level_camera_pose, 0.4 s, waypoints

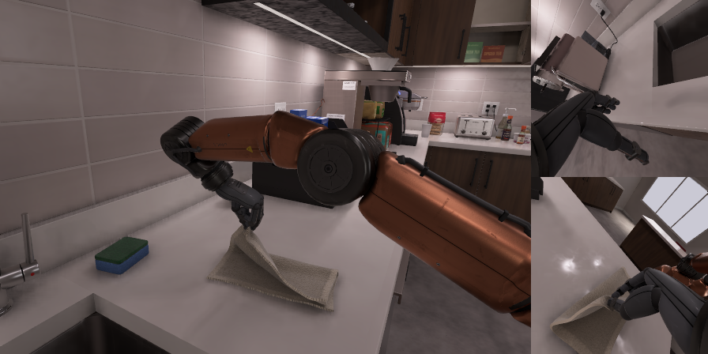R -26 277 592, 5 98 20, 98 -1 -21, 0, tips 14 34 103, 14 47 104, 6 38 52, -8 36 47. L -83 251 -141, 0 100 0, 96 0 28, 81, tips 13 10 103, 18 -89 104, 3 -89 105, -11 -90 102. Camera 372, 1 28 96, 100 -3 0
R494569398505598520598499479000t500500500i500500500m500500500r500500500 L479563215500600500596500528081t500500500i500500500m500500500r500500500

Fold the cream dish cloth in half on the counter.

R485572393506597525598499479000t505534478i508465475r500499500
